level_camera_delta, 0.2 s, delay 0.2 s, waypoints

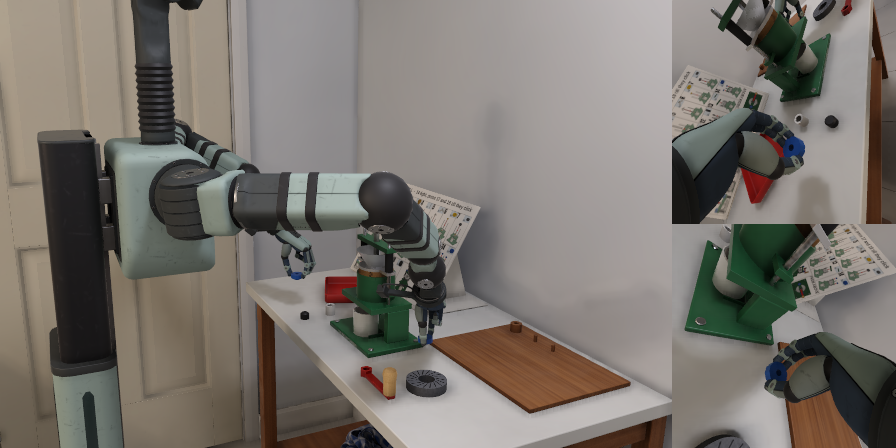R 185 551 1260, -2 100 0, 30 0 95, 22, tips 12 22 104, 20 55 105, 5 57 105, -8 36 47. L -97 513 1567, 0 100 0, -97 0 24, 22, tips 12 -22 104, 20 -57 105, 5 -55 105, -9 -36 46. Base. Camera 609, 0 24 97, 100 0 0

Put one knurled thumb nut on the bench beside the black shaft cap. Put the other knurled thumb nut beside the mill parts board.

R500534501500506499485t501514496i499494499m501492498r500499500 L489566495500512500485t501487497i499507498m501506498r500501501 B500500500
